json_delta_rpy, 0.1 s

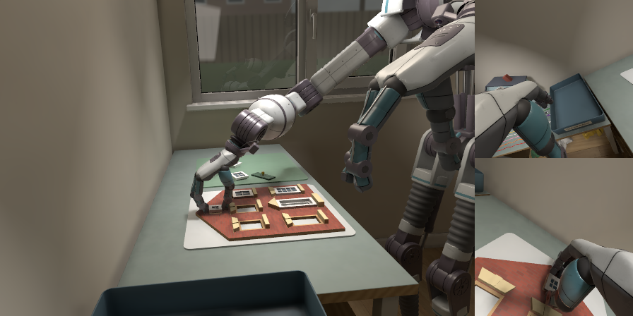R 790 -90 34, 0 0 -100, 98 -22 0, 36, tips 21 28 153, 30 85 154, 6 85 155. L 674 483 298, 2 0 -100, -100 0 -2, 119, tips 21 13 152, 30 -130 154, 6 -130 154. Base. Camera 977 780 418, -28 -92 -26, -95 30 -5

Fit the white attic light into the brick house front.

{"right": {"position": {"x": -0.1, "y": 0.0, "z": 3.5}, "grip": 0.35, "middle": {"middle_x": 0.0, "middle_y": -1.7, "middle_z": 0.0}}}
